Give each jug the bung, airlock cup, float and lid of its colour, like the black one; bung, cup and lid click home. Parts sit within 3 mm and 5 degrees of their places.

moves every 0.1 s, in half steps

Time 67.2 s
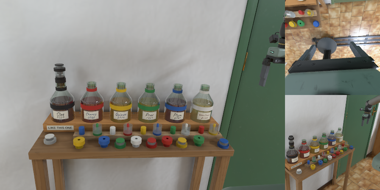C521 R623553428500600500599500513110e603455349

hold
B500505500
B500516500
B501532500
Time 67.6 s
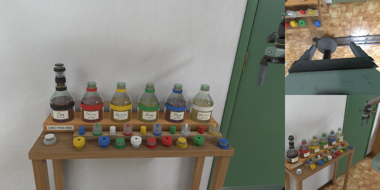C521 R618553427500600500599500513110e600455348

B502545500
B502553500
B501554500
B501550499
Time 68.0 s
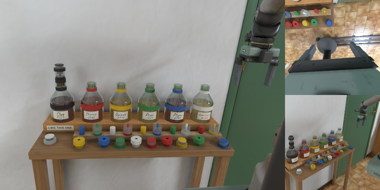C521 R595553425500600500599500513110e579455346

B502541499
B501529500
B500513500
hold
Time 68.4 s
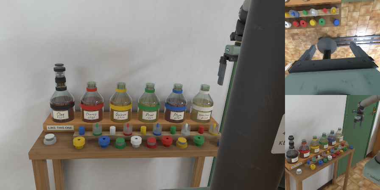C521 R584553424500600500599500513110e565455345

hold
hold
hold
hold
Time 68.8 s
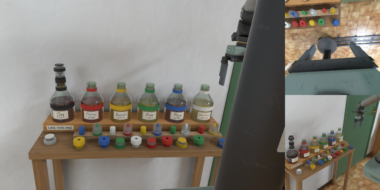C521 R585553424500600500599500513110e566455345

R480518503502498501460
R460538507502496501460
R441556510505492503462
R430566511509490504500
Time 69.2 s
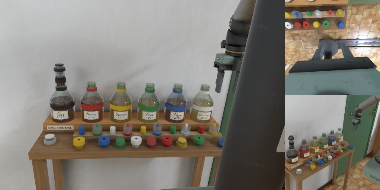C521 R575562426498600503598501518054e565455347

R425570512512488505500
R423570515514486506500
R423570515516484506500
R425570514516482506500
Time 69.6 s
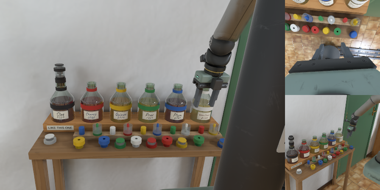C521 R558578429493599513596503529054e563458354

R425572514516484506500
R427572514516484506500
R427572514516484504500
R429574513516486504500
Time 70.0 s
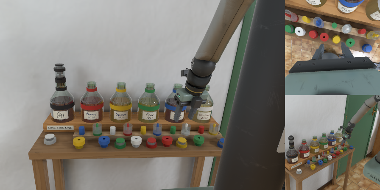C521 R542595432487596524591502541054e561463366

R433578512513488503500
R441576510511490503500
R458562507509492502500
R480542503
